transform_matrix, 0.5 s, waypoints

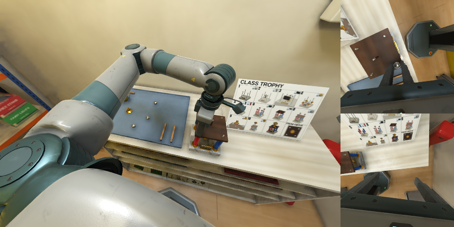R 527 -372 355, 0 0 -100, 0 -100 0, 128. L 433 47 168, 0 0 -100, -100 -2 0, 24. Head 28 49. Camera 124 35 604, 58 31 -75, 47 -88 0
right matrix: 1.000 0.000 -0.002 0.527 0.000 -1.000 0.001 -0.372 -0.002 -0.001 -1.000 0.355; gripper: 0.128
left matrix: 0.019 -1.000 -0.002 0.433 -1.000 -0.019 0.002 0.047 -0.002 0.002 -1.000 0.168; gripper: 0.024
head: 0.485 0.850

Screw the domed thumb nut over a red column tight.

right matrix: 1.000 0.000 -0.002 0.527 0.000 -1.000 0.000 -0.373 -0.002 0.000 -1.000 0.355
left matrix: 0.857 -0.515 0.001 0.433 -0.515 -0.857 0.006 0.046 -0.002 -0.006 -1.000 0.169; gripper: 0.035
